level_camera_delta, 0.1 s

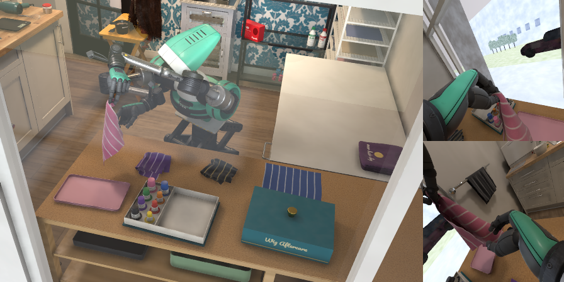R -303 986 1428, -13 31 -94, -99 0 13, 22, tips 14 29 124, 24 65 125, 6 65 125, -10 40 66, -22 39 60. L -322 826 1357, -7 81 -59, -46 50 74, 0, tips 15 -39 125, 24 -48 125, 5 -49 126, -10 -43 56, -22 -42 51. Base. Camera 1993, 4 59 81, 100 -7 0

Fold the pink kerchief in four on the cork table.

R503501490500500500499t500500500i500500500m500499500r500500499l500500500 L500500500t501482494i498508497m500508495r500500500l501501500 B500500500
